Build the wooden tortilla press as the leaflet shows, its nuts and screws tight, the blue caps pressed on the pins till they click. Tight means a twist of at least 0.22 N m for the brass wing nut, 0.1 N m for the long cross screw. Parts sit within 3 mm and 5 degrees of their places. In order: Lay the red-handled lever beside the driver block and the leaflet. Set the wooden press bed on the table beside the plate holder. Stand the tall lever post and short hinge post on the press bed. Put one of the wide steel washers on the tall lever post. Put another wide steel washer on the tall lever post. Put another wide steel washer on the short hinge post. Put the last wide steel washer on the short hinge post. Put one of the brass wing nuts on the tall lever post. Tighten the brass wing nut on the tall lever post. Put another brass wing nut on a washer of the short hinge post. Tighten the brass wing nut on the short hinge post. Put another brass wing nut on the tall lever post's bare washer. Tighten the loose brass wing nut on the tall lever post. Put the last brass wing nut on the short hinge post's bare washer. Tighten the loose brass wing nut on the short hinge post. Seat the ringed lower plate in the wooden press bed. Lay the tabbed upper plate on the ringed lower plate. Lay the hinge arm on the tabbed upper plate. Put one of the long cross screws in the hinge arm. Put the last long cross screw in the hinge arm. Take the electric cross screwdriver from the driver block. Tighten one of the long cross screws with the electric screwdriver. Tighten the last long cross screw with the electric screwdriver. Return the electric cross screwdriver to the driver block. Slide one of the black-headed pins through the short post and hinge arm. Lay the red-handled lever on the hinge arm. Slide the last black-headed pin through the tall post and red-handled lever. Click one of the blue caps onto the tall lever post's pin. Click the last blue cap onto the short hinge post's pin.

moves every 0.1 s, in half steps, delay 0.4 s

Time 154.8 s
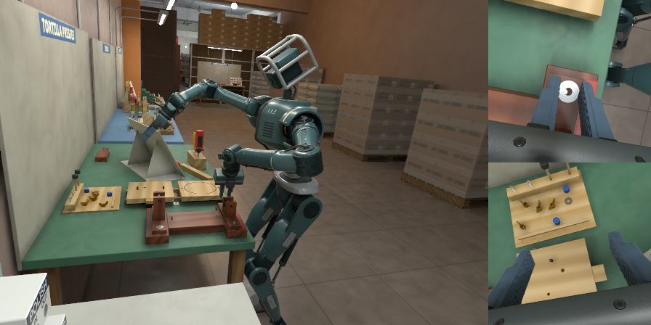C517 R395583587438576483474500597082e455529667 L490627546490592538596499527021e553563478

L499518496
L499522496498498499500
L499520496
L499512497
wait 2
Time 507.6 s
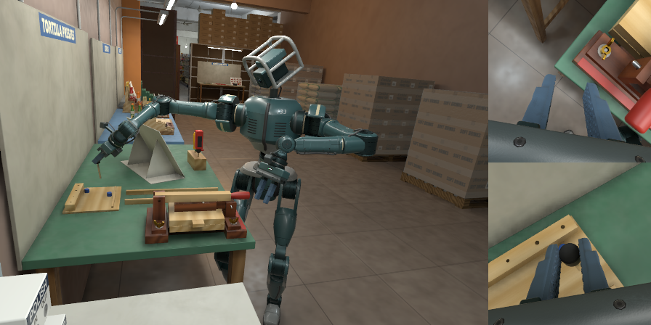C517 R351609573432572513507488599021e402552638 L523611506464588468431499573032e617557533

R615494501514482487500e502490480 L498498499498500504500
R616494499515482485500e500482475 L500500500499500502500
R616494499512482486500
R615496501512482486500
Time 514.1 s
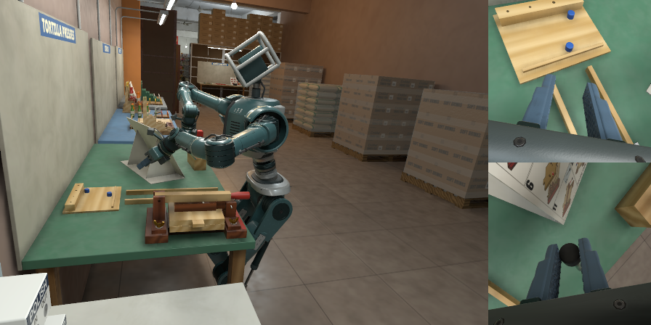C517 R433603633486591539524465591021e423536683 L403604552428566521528500596032e486562479

hold
hold
hold
L489508507500494500500
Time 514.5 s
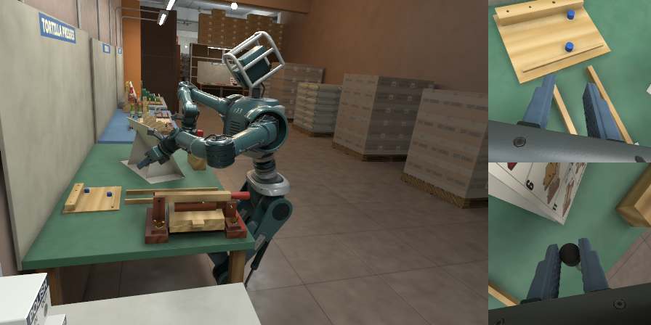C517 R433603633486591539524465591021e423536683 L403604552428566521528500596032e486562479

L479520515501486498500
L462536528499476496500
L447548537499466496500
L439556543501460498500
L436560546500456500500
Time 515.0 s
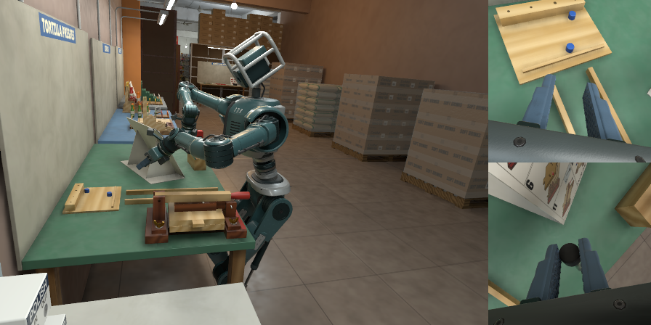C517 R433603633486591539524465591021e423536683 L402606553427566519525500597032e485563480

L434562545499456502500e430542609
L433562543499458502500e439534613
L437560529499466502500e453518601
L442556518499476502500e462498585
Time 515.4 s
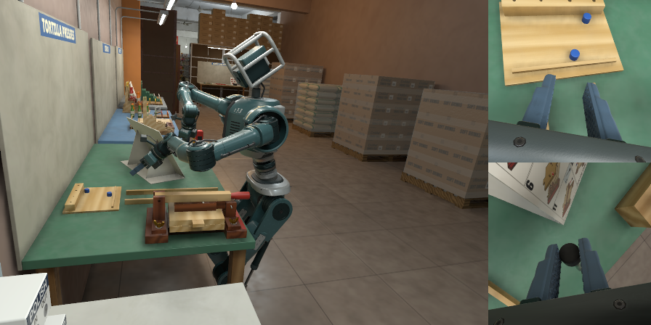C517 R433603633486591539524465591021e423536683 L391616561426568500500499600032e470571493

L455544505499486502500e475488557
L468528497499494502500e489496530
L483512495e497498512
hold
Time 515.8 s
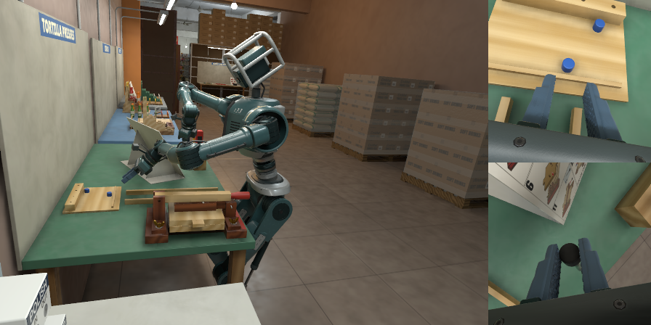C517 R433603633486591539524465591021e423536683 L377629569428567480472500596032e458578516

L500500500
hold
hold
hold
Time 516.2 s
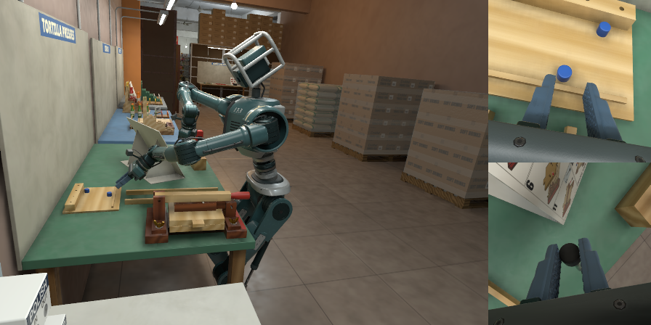C517 R433603633486591539524465591021e423536683 L371634569429566476468500595032e454577524

L495508496
L488516492e496496507
L479526487e494492513
L474532484e495502517
L473534486
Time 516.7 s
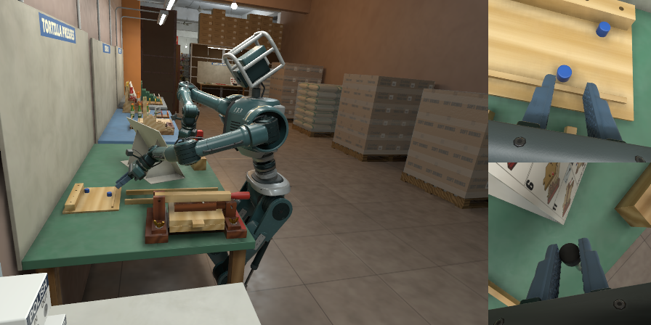C517 R433603633486591539524465591021e423536683 L371634569429566476468500595032e454577524

L474530488501500498500
L479518492
L487510496
L494506498
